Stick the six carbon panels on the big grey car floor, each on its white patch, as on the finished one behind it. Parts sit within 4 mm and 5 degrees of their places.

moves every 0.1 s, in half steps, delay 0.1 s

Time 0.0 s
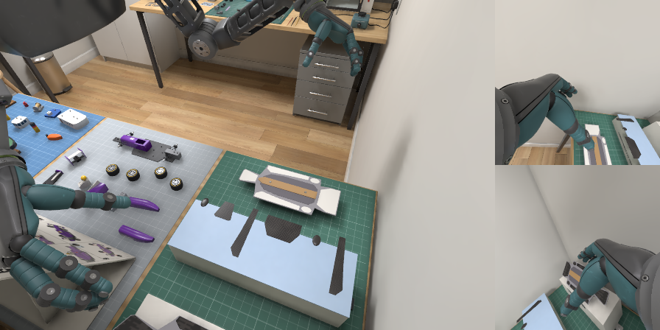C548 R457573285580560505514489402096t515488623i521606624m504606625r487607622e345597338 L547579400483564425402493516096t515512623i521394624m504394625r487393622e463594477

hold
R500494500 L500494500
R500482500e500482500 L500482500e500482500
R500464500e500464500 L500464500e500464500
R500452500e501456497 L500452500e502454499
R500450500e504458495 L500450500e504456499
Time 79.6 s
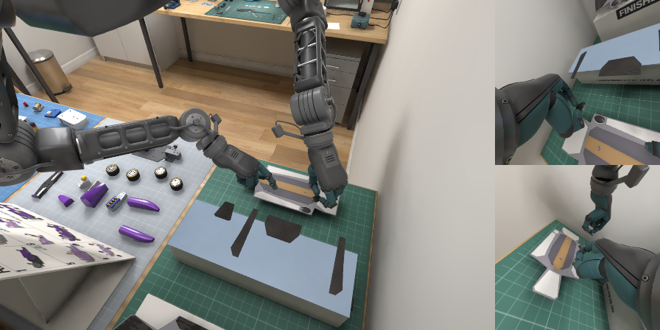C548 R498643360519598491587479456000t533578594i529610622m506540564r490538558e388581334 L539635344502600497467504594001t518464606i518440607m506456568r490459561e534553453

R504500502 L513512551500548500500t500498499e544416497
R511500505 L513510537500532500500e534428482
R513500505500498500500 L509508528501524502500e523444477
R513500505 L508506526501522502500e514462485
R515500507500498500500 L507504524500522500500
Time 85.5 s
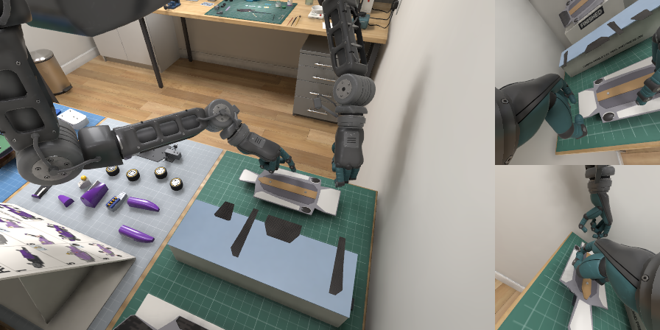C548 R511644376521598493591478465000t533578594i528609622m506540564r490538558e403586338 L554637361501600496511504599016t517475606i517431608m506456574r490460566e543536457

R422496534
R423496533499500503500
R425496529
R436496527e463484496
R462498516501500502500
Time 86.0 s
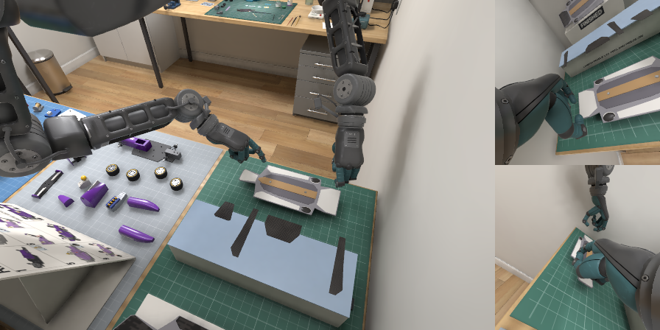C548 R490643385518598493592480465000t533578594i528610622m506540564r490538558e388582340 L554637361501600496511504599016t517475606i517431608m506456574r490460566e543536457

R489500505
R500500500 L502500499
hold
hold
Rt504503500i500506497m500499506r500499501
Rt514509497i500515492m499504534r500497516
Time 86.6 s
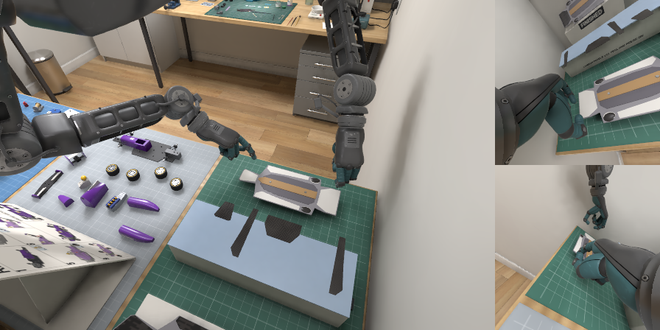C548 R485643387518598494592481465000t533578594i528610622m506540564r490538558e386580339 L554637360501600496511504599016t517475606i517431608m506456574r490460566e543536457

Rt520516491i499527482m499545561r497520553
Rt518520483i498526480m499604539r494574557
Rt510519480i498518484m500608505r492607523
Ri499509491m499571478r495589489
Rt499506493i500503497m500513491r499533486
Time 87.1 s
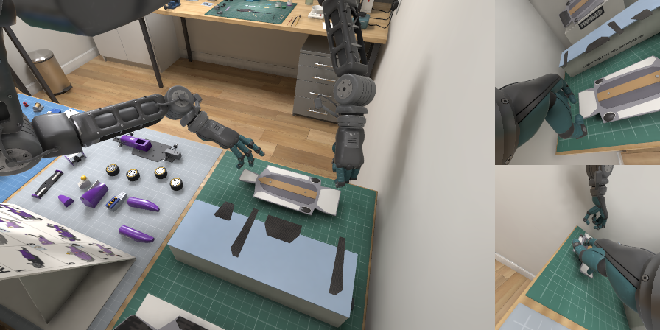C548 R485643387518598494592481465025t557601577i527641599m505641614r483621616e386580339 L554637360501600496511504599016t517475606i517431608m506456574r490460566e543536457

Rt501498502i496490510m499492506r500504496
Rt500484511i491461527m499455519r501476513
Rt492469514i491429529m500414498r504429508
Rt479457509i495417515m502410463r506408473
Rt469457497i498444503m502443453r505431453
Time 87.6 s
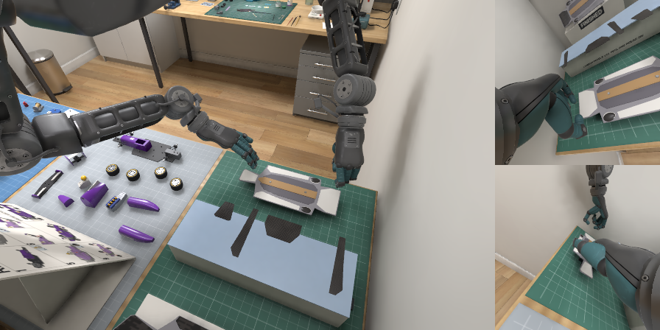C548 R485643387518598494592481465000t551584587i517592627m504579622r486589620e386580339 L554637360501600496511504599016t517475606i517431608m506456574r490460566e543536457

Rt475468493i500475497m502482468r503472456
Rt487484495i500495499
Rt495495498m500499498r501499493
R504500499t497497499i501495499m500500495r500500495
R524498493501500502500i500498499 L506502498
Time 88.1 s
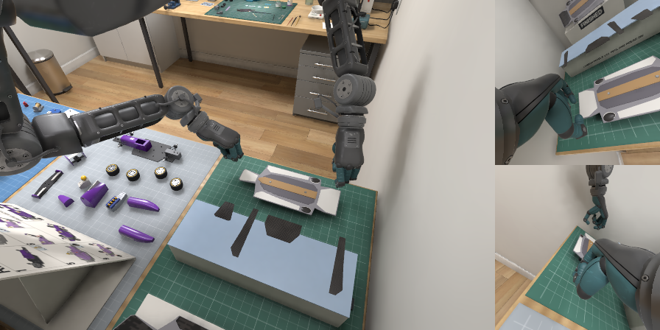C548 R485643387518598494592481465000t524547581i516553626m506543579r490540570e386580339 L554637360501600496511504599016t517475606i517431608m506456574r490460566e543536457

R550496485503500505500i500497499 L513502494
R573494476507500507500i500498500 L520504491
R585494476508500509500i500497499 L522504490
R590492472508502509500i500498500e569522506 L520504491
R591492474510502510500e578522497 L515504494
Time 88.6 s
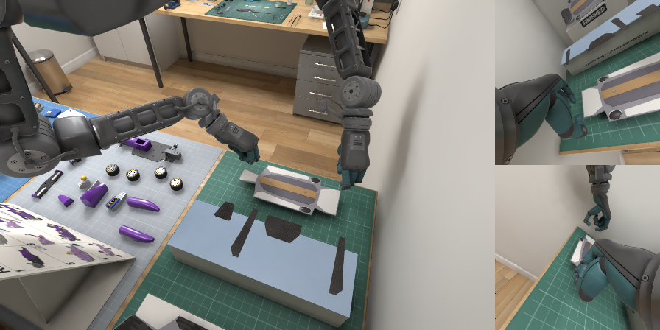C548 R502642382512599499593488464000t521544580i517546624m506544575r490540566e399585341 L558638359501600496511504599016t517475606i517431608m506456574r490460566e542540455

R590494472508500512500e592518478 L509502496
R588492473507500510500e594512474 L504500499
R586494473508502509500e593506470
R578498476508502509500i500499500e587502475
R567502478505500507500e569498487
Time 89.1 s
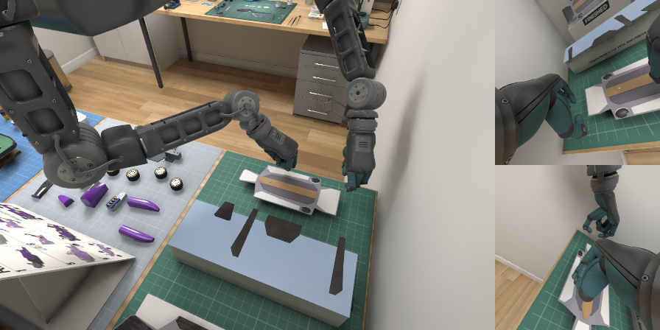C548 R523640376504600506593499463000t521544580i517548624m506544575r490540566e419588336 L560638358501600496511504599016t517475606i517431608m506456574r490460566e542541454

R554506483503500505500i500500501
R544510487505500504500
R540512487505500504500
R534510489
R526508492502502503500
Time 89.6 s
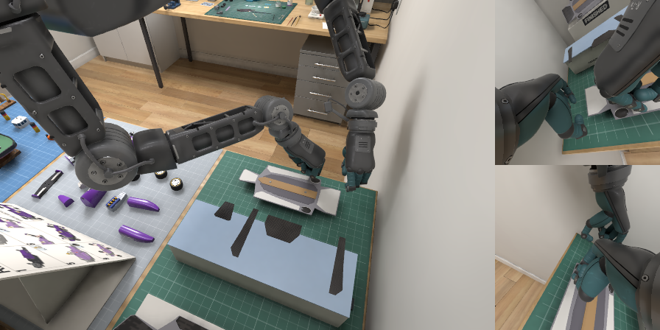C548 R537642372498599510593505463000t521544580i517547624m506544575r490540566e433587335 L560638358501600496511504599016t517475606i517431608m506456574r490460566e542541454

R514504495
R504502499500500500500
hold
hold
R501504502
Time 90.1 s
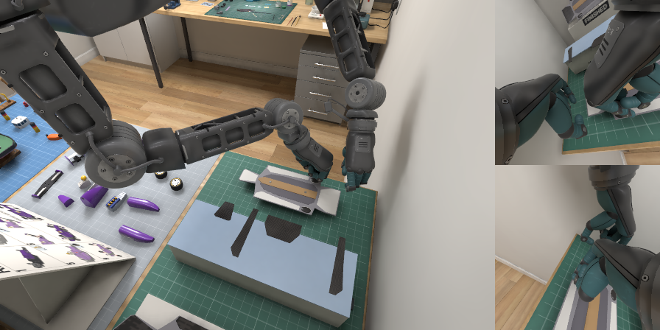C548 R541644371497599511592507462000t521544580i517547624m506544575r490540566e436587336 L560638358501600496511504599016t517475606i517431608m506456574r490460566e542541454

R501508502
R501508502
R500506500
R500504500
hold
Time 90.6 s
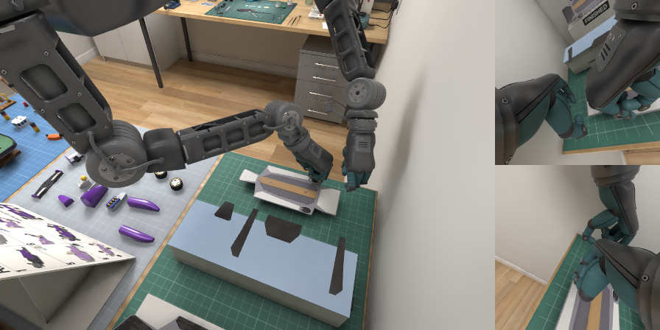C548 R541645371497599511592507462000t521544580i518546624m506544575r490540566e437587336 L560638358501600496511504599016t517475606i517431608m506456574r490460566e542541454

hold
R502504499i499503501
R506504498
R508504497498500501500i499504501
R509504496i499505502
R508504494i499505502
R505504494498500501500
